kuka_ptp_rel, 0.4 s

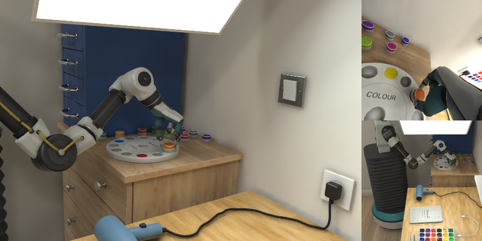R joints 33 22 99 2 -96 32, 548 -411 48, 0 0 -100, 81 -59 0, 14, tips 16 27 124, 16 67 125, 7 45 62, -10 43 56, -22 41 51. Torso joints 284. Base. Camera -275 -1099 377, 77 60 -23, 63 -78 5

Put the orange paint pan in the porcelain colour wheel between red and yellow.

PTP_REL {A1 -1.05, A2 -0.16, A3 -0.55, A4 -0.18, A5 1.52, A6 0.34}
GRIP(0.0)
